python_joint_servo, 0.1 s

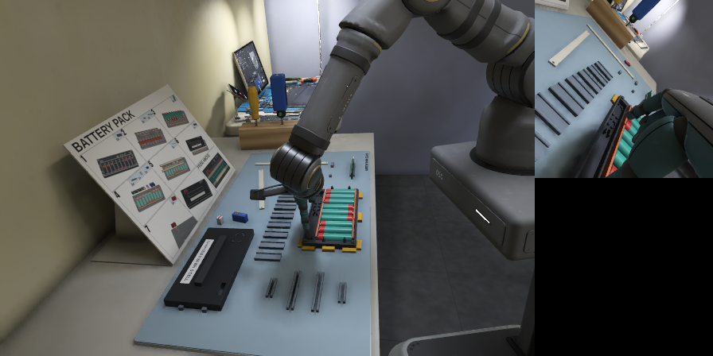R joints -5 47 10 98 131 -75 -31, 441 -44 59, -7 -19 -98, -27 -94 20, 60, tips 13 -10 103, 13 89 104, 5 36 65. Torso joints 535. Base. Camera 516 637 481, 0 -89 -45, -99 6 -12
arm.servo_j([-0.084, 0.814, 0.170, 1.706, 2.282, -1.313, -0.532])
arm.gripper.move(0.060)
arm.move_thumb(0.013, -0.010, 0.103)
arm.move_index(0.013, 0.089, 0.104)
arm.move_middle(0.005, 0.036, 0.065)
torso.move(0.535)
base.move(0.000, 0.000, 0.000)

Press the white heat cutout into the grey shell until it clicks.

arm.gripper.move(0.061)
arm.move_index(0.012, 0.089, 0.104)
arm.move_middle(0.005, 0.037, 0.062)
